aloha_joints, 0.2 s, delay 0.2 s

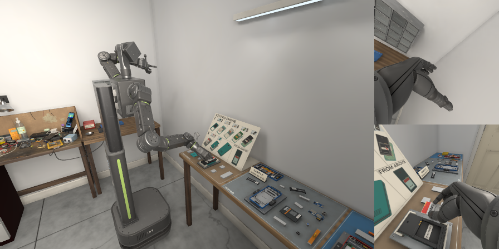R joints -24 46 -6 110 -15 -65 142, 399 -451 834, 64 1 -77, 0 -100 -1, 11, tips 13 23 104, 14 55 105, 6 38 53, -8 36 47, -18 35 43. L joints 26 136 -8 135 -116 70 13, 420 444 1372, 96 17 -22, 23 -92 31, 81, tips 13 10 103, 18 -89 104, 3 -90 105, -11 -90 102, -24 -88 86. Torso joints 801. Base. Camera -242 -1222 1439, 49 80 -35, 84 -53 -3
[0.454, 2.370, -0.135, 2.352, -2.019, 1.230, 0.219, 1.00, 0.013, 0.010, 0.103, 0.018, -0.089, 0.104, 0.003, -0.090, 0.105, -0.011, -0.090, 0.102, -0.024, -0.088, 0.086, -0.425, 0.801, -0.106, 1.923, -0.267, -1.133, 2.482, 0.14, 0.013, 0.023, 0.104, 0.014, 0.055, 0.105, 0.006, 0.038, 0.053, -0.008, 0.036, 0.047, -0.018, 0.035, 0.043, 0.801, 0.000, 0.000, 0.000]

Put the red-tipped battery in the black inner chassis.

[0.454, 2.369, -0.136, 2.353, -2.020, 1.229, 0.220, 1.00, 0.013, 0.010, 0.103, 0.018, -0.089, 0.104, 0.003, -0.090, 0.105, -0.011, -0.090, 0.102, -0.024, -0.088, 0.086, -0.342, 0.699, -0.220, 1.868, -0.357, -1.181, 2.476, 0.00, 0.013, 0.027, 0.103, 0.013, 0.050, 0.104, 0.006, 0.037, 0.055, -0.008, 0.035, 0.049, -0.018, 0.035, 0.043, 0.801, 0.000, 0.000, 0.000]
